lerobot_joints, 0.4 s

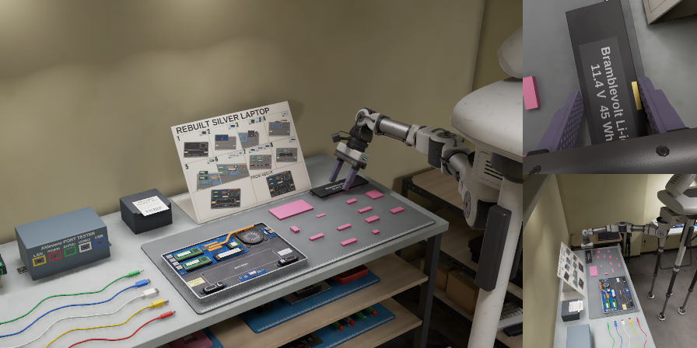R joints 41 85 -93 37 -62 85 -93, 894 -169 32, 3 47 -88, 100 -6 0, 57. Torso joints 664. Base. Camera -431 1114 962, 72 -53 -44, -59 -81 0
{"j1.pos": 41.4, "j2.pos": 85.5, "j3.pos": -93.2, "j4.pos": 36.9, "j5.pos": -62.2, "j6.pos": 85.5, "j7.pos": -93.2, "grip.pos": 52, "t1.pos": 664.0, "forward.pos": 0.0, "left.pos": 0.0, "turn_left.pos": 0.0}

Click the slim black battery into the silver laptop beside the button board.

{"j1.pos": 45.7, "j2.pos": 88.1, "j3.pos": -92.5, "j4.pos": 49.6, "j5.pos": -62.0, "j6.pos": 83.7, "j7.pos": -84.8, "grip.pos": 43, "t1.pos": 664.0, "forward.pos": 0.0, "left.pos": 0.1, "turn_left.pos": 0.0}
